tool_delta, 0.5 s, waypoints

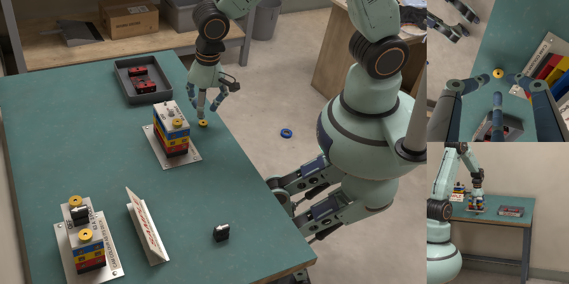R 37 736 930, 1 100 0, -95 1 -33, 34, tips 0 -25 147, 22 13 147, -22 12 146. Camera 796, 6 68 74, 100 -9 0

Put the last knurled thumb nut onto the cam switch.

R502500545500500499501t500500500i500500500m500500500
